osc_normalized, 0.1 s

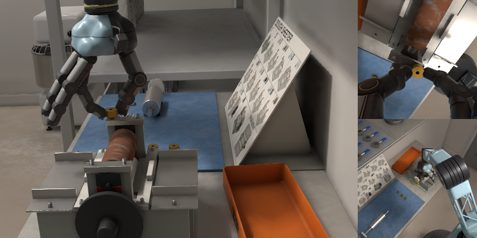R 646 -188 195, 0 0 -100, -87 -49 0, 17, tips 0 -21 176, 30 112 167, 0 19 178, -30 112 167. Camera 892 -1083 503, -12 93 -35, 99 12 -4

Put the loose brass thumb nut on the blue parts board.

[0.001, -0.002, 0.000, -0.008, -0.001, 0.293, 0.98, 0.000, 0.000, 0.000, 0.000, -0.013, 0.010, 0.000, 0.000, 0.000, 0.000, -0.015, 0.011]
